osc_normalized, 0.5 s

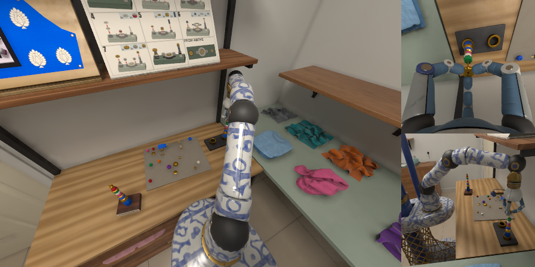R 544 -339 983, 0 0 -100, 64 77 0, 17, tips 0 -17 131, 14 8 131, -14 8 131. Base. Camera 14 115 1500, 65 -32 -69, -44 -90 0

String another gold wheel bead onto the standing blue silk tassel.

[-0.001, -0.003, -0.063, 0.000, 0.000, 0.000, 0.97, 0.000, 0.000, 0.000, 0.008, -0.010, 0.004, 0.000, 0.000, 0.000, 0.000, 0.000, 0.000]
